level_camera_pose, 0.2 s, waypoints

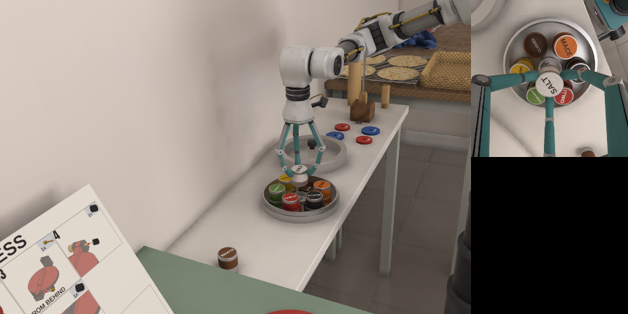R 120 628 1163, 0 100 0, 2 0 -100, 39, tips 0 -25 199, 22 13 199, -23 13 199. Camera 724, -3 44 90, 100 8 0
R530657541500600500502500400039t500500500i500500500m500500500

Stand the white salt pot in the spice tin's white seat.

R530660541500600500502500400024t500513497i483491495m516490495
